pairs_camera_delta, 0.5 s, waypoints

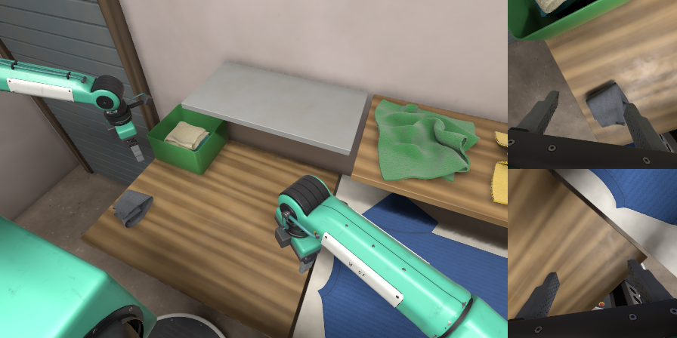R 91 189 640, 1 64 77, 43 69 -59, 89. L -379 -67 870, 1 63 78, 53 65 -54, 85. Base. Camera 808, -1 -66 -75

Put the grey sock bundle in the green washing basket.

R: position x=+0 y=+0 z=+0 | L: position x=-32 y=+63 z=-4 rotation rx=-2.0 ry=-11.3 rz=-14.2 grip=+12 | base forward=+0 left=+0 turn_left=+0.0
